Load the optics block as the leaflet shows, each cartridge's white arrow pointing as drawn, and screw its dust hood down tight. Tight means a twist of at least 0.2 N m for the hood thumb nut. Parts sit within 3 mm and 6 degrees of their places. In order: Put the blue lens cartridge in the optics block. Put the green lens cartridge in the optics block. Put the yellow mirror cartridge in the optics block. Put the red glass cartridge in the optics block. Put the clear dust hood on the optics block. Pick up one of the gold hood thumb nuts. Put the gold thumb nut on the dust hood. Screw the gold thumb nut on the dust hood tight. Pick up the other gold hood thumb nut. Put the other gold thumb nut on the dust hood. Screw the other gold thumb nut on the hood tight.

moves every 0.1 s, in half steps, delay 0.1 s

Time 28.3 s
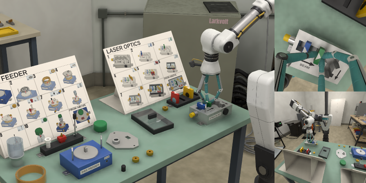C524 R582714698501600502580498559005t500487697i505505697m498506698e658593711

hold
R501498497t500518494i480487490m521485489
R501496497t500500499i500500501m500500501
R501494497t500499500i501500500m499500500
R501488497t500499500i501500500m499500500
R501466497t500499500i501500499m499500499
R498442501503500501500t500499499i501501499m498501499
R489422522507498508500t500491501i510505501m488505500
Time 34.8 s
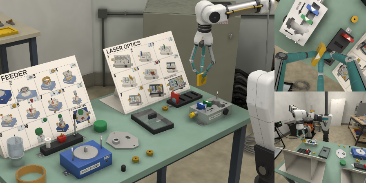C524 R576691723500600500423500563004t500486698i503504699m496504698e667607718

R527498458499370498500
R527498458499370498500e529526507
R526498460499370498500e528522505
R526496460499370498500e530520504
R525496459500370500500e530522504
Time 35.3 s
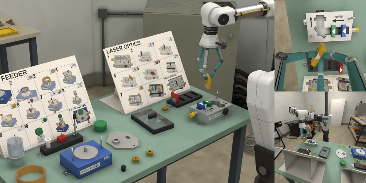C524 R582691715500600500405500469004t500486698i503504699m496504698e673612720

R525498459500370500500e527522503
R526498460500370500500e527524503
R526508460499372498500e524528505
R524526461499378498500e523536508
R521546468499402498500e518536508
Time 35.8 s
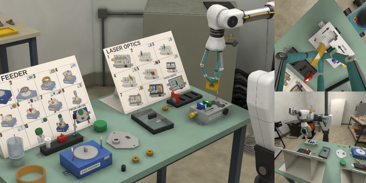C524 R587692708500600500457500410004t500486698i503504699m496504698e677616720

R512558477500436500500
R507550487
R501532493
hold
hold
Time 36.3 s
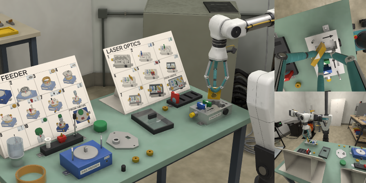C524 R589702705500600500492500400004t500486698i503504699m496504698e679622722

hold
hold
R501500497
R499504498499498498500
R499508498496498497500
R499510498496498497500
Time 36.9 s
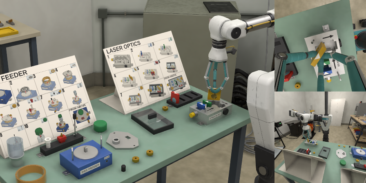C524 R589703705501600499493499400004t500486698i503504699m496504698e678622722

R499512498496498497500
R499510498
R499510498
R499510498
R501512497
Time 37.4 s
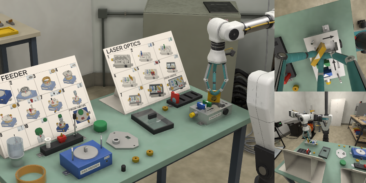C524 R589705705502600498494498400004t500486698i503504699m496504698e678624723

R501512497
R501512497
R499510498
R499510498
R499510498
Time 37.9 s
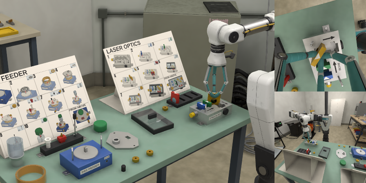C524 R589708705502600498494498400004t500486698i503504699m496504698e677625723

R501512497
R501512497
R501512497
R498512497
R498512497
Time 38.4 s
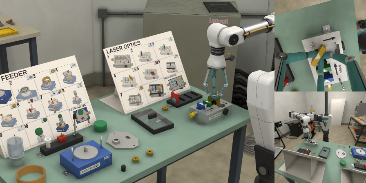C524 R589711705502600497493498400004t500486698i503504699m496504698e677627723

R499512498
R501512497
R501510497
R501508497
hold
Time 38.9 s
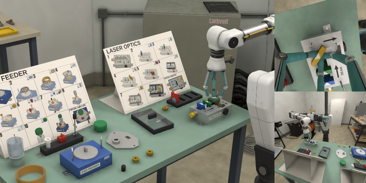C524 R589714705502600498494498400004t500486698i503504699m496504698e677628724

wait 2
Rt500518493i477485487m522486488
R499498498t500500501i500500501m500500501
R499494498t500499500i501500500m499500500
R499488498t500499500i501500500m499500500e505492497
R499466498t500499499i501500499m499500499e506480494
R495440498501502502500t500498499i502500499m499500499
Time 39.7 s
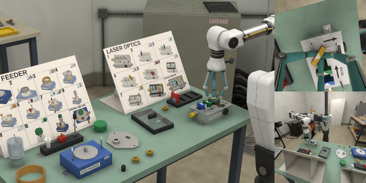C524 R589713705502600497493498400010t500483698i505506700m494506699e677627724

R472420507509516511500t500490500i512505499m488506499
R445418517517532523500t500490502i516507500m485507501
R413440528525552537500t500495501i511505500m490504501
R388466537529564544500t500500501e470492503
R374486540526572543500t500503500e440498508
